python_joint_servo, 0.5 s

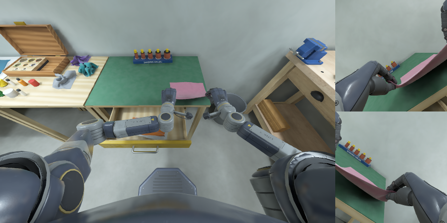R joints 81 59 -115 108 -32 -31 91, 550 -244 901, 66 6 -75, 75 7 66, 0, tips 17 45 125, 26 53 126, 7 50 125, -10 43 56, -22 42 51. L joints 19 49 -97 96 -30 -74 88, 550 -29 901, 66 -6 -75, -75 7 -66, 0, tips 14 -43 125, 23 -51 126, 9 -52 126, -10 -43 56, -22 -42 51. Torso joints 550. Base. Head 0 56. Camera 104 -1 1399, 56 0 -83, 0 -100 0
right.servo_j([1.420, 1.034, -2.000, 1.891, -0.561, -0.548, 1.584])
right.gripper.move(0.000)
right.move_thumb(0.017, 0.045, 0.125)
right.move_index(0.026, 0.053, 0.126)
right.move_middle(0.007, 0.050, 0.125)
right.move_ring(-0.010, 0.043, 0.056)
right.move_little(-0.022, 0.042, 0.051)
left.servo_j([0.340, 0.850, -1.685, 1.675, -0.524, -1.296, 1.530])
left.gripper.move(0.000)
left.move_thumb(0.014, -0.043, 0.125)
left.move_index(0.023, -0.051, 0.126)
left.move_middle(0.009, -0.052, 0.126)
left.move_ring(-0.010, -0.043, 0.056)
left.move_little(-0.022, -0.042, 0.051)
torso.move(0.550)
base.move(0.000, 0.000, 0.000)
head.move(-0.001, 0.978)

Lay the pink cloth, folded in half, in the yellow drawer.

right.servo_j([1.263, 1.346, -1.884, 1.987, -0.145, -0.684, 1.537])
right.move_thumb(0.018, 0.072, 0.114)
right.move_index(0.020, 0.039, 0.121)
right.move_middle(0.005, 0.038, 0.119)
right.move_little(-0.021, 0.042, 0.051)
left.servo_j([0.310, 0.980, -1.515, 1.770, -0.264, -1.363, 1.343])
left.move_thumb(0.018, -0.068, 0.114)
left.move_index(0.020, -0.037, 0.120)
left.move_middle(0.005, -0.040, 0.119)
left.move_little(-0.021, -0.041, 0.051)
head.move(0.000, 0.978)
